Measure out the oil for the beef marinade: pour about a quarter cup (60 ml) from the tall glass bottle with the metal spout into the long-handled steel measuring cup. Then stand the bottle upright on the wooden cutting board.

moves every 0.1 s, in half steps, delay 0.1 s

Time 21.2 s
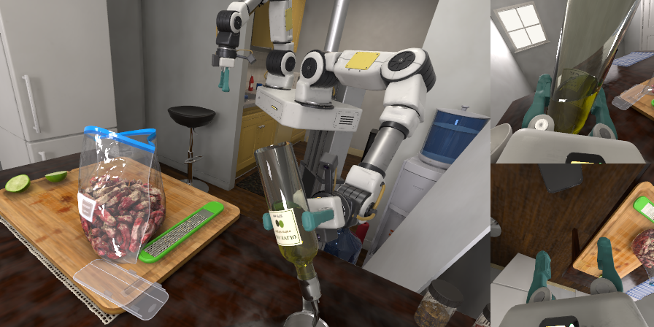C523 R485529475500600500523500403072e524438531 L520552325422485439442553562060e590499398

hold
L489506517489500491500
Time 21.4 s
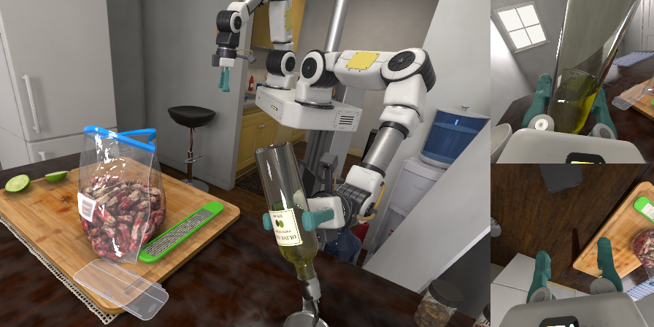C523 R485529475500600500523500403072e525438531 L520552325422485439442553562060e590499398

L477516530481500482500
L466526539473500474500
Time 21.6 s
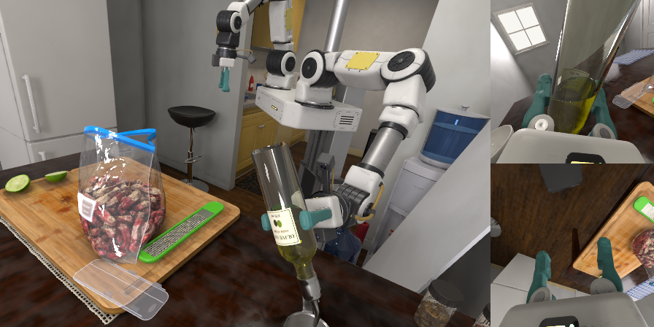C523 R485529475500600500523500403072e524438531 L519554327421486440444558559060e590499398

L464530540472500473500e491522494
L464536540471500474500
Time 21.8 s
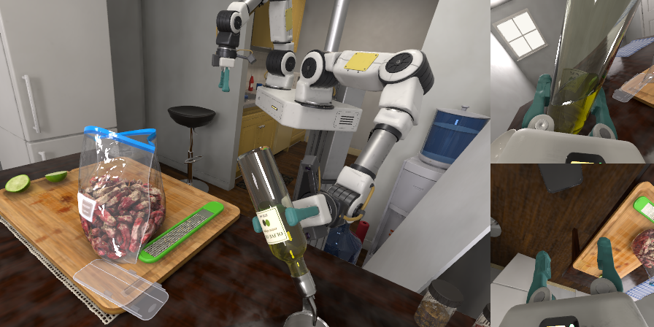C523 R485529475500600500523500403072e525438531 L514558331420488441451571551060e588501397

L468540538471500474500
L471544536471502471500
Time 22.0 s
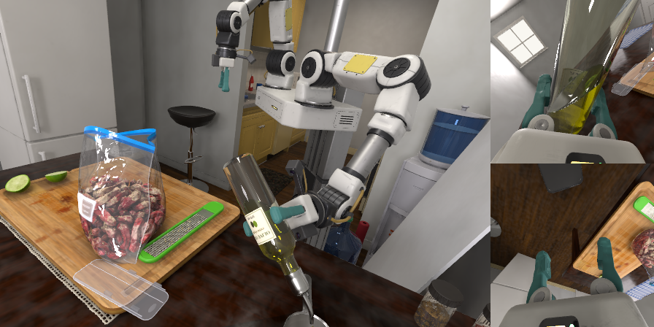C523 R485529475500600500523500403072e524438531 L511562335419489442458580543060e587504397

L473546532471502471500
L477548530471500471500
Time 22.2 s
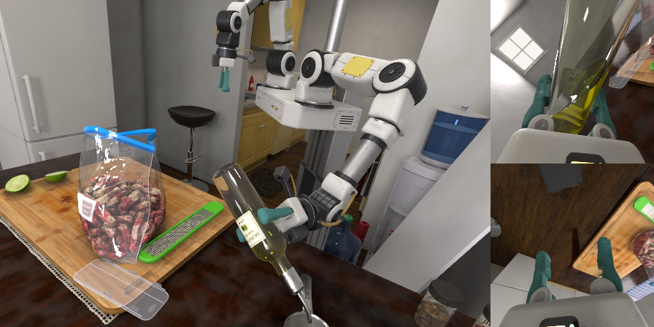C523 R485529475500600500523500403072e524438531 L509566337418491443465586537060e586505396

L479550526470500472500
L482550524470500472500
